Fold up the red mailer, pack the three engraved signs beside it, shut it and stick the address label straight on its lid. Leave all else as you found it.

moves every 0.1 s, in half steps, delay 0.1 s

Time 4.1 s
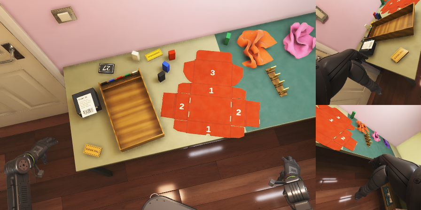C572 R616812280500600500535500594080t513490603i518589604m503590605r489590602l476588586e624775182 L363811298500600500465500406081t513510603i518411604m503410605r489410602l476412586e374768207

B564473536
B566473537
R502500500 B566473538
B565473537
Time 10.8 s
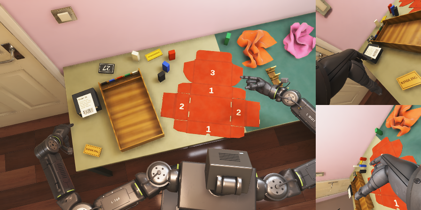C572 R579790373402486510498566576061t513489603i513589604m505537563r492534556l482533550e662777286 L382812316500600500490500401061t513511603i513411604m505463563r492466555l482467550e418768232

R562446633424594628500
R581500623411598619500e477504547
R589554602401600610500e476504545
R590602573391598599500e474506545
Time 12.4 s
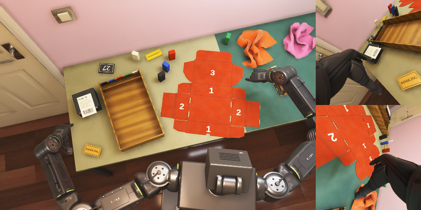C572 R603825387515593532401513508061t513489603i513589604m505537563r492534556l482533550e650784305 L382812316500600500490500401061t513511603i513411604m505463563r492466555l482467550e418768232

R464474463454510545500
R473476471465506536500
R482480478475504527500
R489486487484502518500
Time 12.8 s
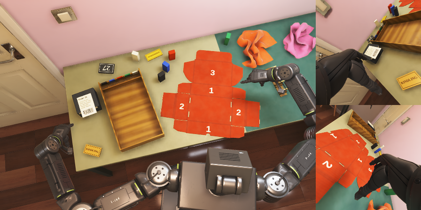C572 R596822380492599507401491514061t513489603i513589604m505537563r492534556l482533550e648786307 L382812316500600500490500401061t513511603i513411604m505463563r492466555l482467550e418768232

R495492492
hold
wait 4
R504498496
hold
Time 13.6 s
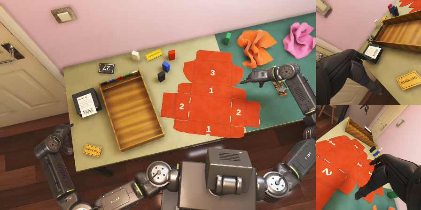C572 R595821379486599502402486515061t513489603i513589604m505537563r492534556l482533550e648787308 L382812316500600500490500401061t513511603i513411604m505463563r492466555l482467550e418768232

hold
hold
hold
R500506496t500505501i500495501 L540504520502514500500t500495501i500505501
R499514492t500509500i500490499 L581508542502530498500t500491500i500510499
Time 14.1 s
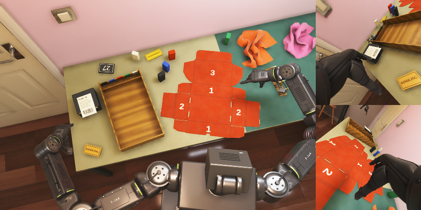C572 R595821379486599502402486515060t513490603i513589604m505537563r492534556l482533550e648787307 L382812317500600500490500401060t513510603i513412604m505463563r492466555l482467550e418768232

R499522490t500511495i500488493 L615512561504542498500t500489495i500512493
R499524490t500513489i500487487 L625514566504546496500t500487489i500513487
R499524490t500511488i500490489 L629514567504546496500t500488488i500510489
R499524492t500511491i500491494 L627514566504546496500t500488491i500509494
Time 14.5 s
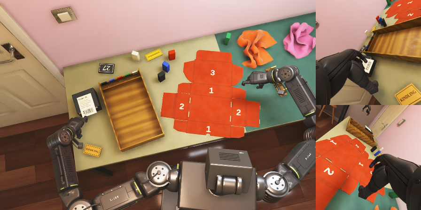C572 R595824377486599502402486515036t513505597i513571595m505537563r492534556l482533550e648788306 L399814326501600501468501405036t513495597i513429595m505463563r492466555l482467550e417769235

R499524492t500503499i500498500e504504496 L627514566504546496500t500497499i500502500
R499524494t501511498i502489496m500500498r500500498l500501499 L627514568504546496500t501490498i502511496m500500498r500500498l500500498
R500524496t500504499i500497499m500500499r500499500l500501500 L629514567504546496500t500497499i500503499m500500499r501500500l501500500
R502524498500502500500t501511496i502490497m500500498r500500499l500500499 L627514568504546496500t501488495i502510496m500500498r500500499l501500499
